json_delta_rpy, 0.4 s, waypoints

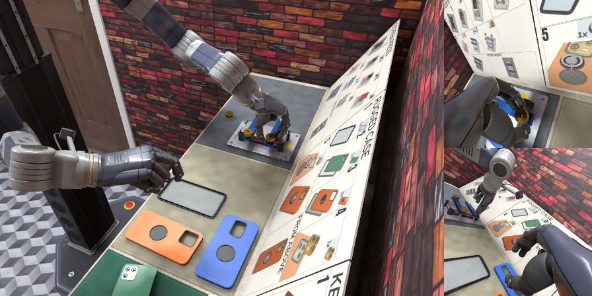R 437 -140 142, 39 35 -85, 63 56 53, 37, tips 15 20 125, 24 73 125, 6 73 125, -10 40 66, -21 39 59. L 561 171 68, 0 -1 -100, -65 -76 1, 34, tips 15 -22 124, 23 -71 125, 6 -71 125, -10 -40 66, -21 -39 58. Base. Camera 755 -508 635, -34 67 -66, 91 42 -3

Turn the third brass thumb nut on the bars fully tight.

{"right": {"position": {"x": 0.0, "y": -0.5, "z": 0.1}, "rotation": {"roll": 0.1, "pitch": 0.0, "yaw": 0.0}, "thumb": {"thumb_x": 0.1, "thumb_y": 0.1, "thumb_z": 0.0}, "ring": {"ring_x": -0.1, "ring_y": 0.8, "ring_z": -0.3}, "little": {"little_x": 0.3, "little_y": 0.0, "little_z": 0.0}}, "left": {"position": {"x": -0.4, "y": -0.7, "z": 0.5}, "rotation": {"roll": 0.8, "pitch": 0.2, "yaw": 40.1}, "thumb": {"thumb_x": 0.1, "thumb_y": -0.3, "thumb_z": 0.0}, "index": {"index_x": 0.0, "index_y": -0.1, "index_z": 0.0}, "middle": {"middle_x": 0.0, "middle_y": 0.1, "middle_z": 0.0}, "ring": {"ring_x": 0.0, "ring_y": 0.0, "ring_z": 0.1}, "little": {"little_x": 0.1, "little_y": -0.1, "little_z": 1.5}}}
